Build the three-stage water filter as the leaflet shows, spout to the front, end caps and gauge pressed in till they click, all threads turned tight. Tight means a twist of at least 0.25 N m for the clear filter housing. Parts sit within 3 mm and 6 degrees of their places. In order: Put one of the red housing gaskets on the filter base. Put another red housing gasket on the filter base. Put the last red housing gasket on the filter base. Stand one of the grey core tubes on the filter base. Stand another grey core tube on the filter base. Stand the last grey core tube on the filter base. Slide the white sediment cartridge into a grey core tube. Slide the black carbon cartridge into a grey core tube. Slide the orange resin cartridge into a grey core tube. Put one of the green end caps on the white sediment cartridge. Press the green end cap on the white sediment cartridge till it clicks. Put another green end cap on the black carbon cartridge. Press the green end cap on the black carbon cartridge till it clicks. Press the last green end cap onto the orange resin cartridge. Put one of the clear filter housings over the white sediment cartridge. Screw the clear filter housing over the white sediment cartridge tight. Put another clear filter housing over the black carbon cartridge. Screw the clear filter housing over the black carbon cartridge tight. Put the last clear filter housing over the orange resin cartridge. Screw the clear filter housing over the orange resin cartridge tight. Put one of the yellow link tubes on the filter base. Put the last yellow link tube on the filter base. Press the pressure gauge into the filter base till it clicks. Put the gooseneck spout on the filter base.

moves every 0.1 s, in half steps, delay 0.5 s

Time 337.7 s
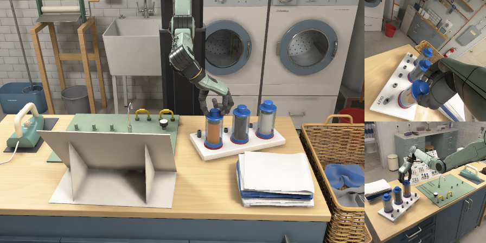C531 R525672553500600500599500511039t519527649i531585649m508585650r487549579e497614631

R498500499500550500500t501512498i499497499m500496498r500500497
R499500502500564500500t502515497i499494498m500494498
R501500503500574500500r500500496
R501500503500576500500i499493498m500494498r500500497
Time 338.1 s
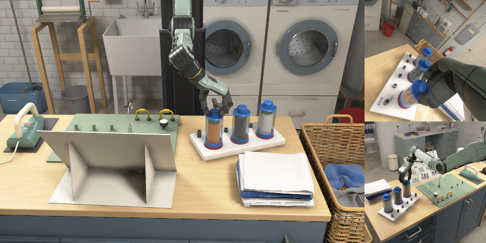C531 R525672553500600500600500508033t519529649i531582650m508581650r487549579e497615631

R501500503500576500500r500500497
R504500501498574499500t503513497r500500497
R502500501498572499500r500501497
R502500501498570499500r500501497
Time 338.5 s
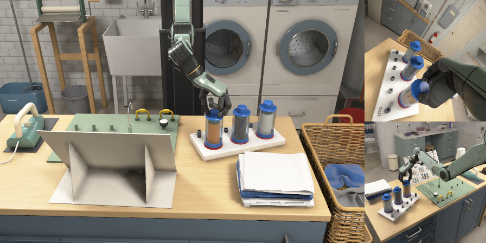C531 R525672553500600500595500468030t518532648i531582650m508580649r487549577e497625641

R504500499499568502500
R504500499499566502500r500501497
R503498499497566501500
R503498499497566501500
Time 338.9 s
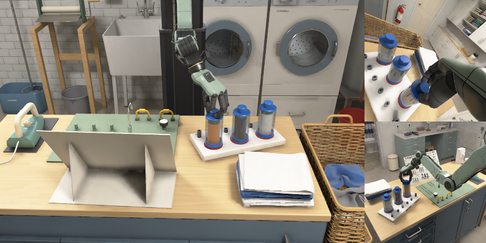C531 R525672554500600500563500422030t518532648i530582649m508580649r487549572e500636655

R503500497500566500500m499495499r500501499
R503500497500568500500
R503500497499570502500
R503500497499572502500
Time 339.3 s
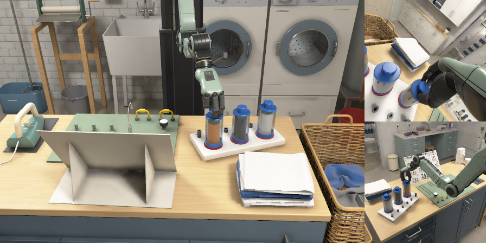C531 R525672554500600501516500401030t518532648i530582649m508580649r487550569e504640663

R501500496499574502500
R501500496501576503500
R502500494501578503500
R500500494502576501500
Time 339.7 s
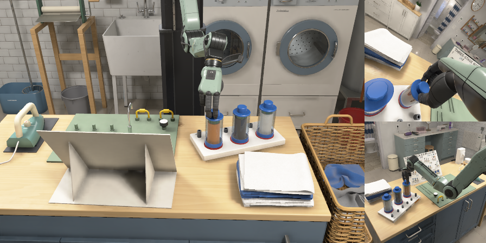C531 R525672554501600500466500406030t518532648i530582649m508579649r487551568e510640664

R499500496500574500500
R499500496499572502500
R499500496501566503500
R498500495502558501500t505514497i500495500
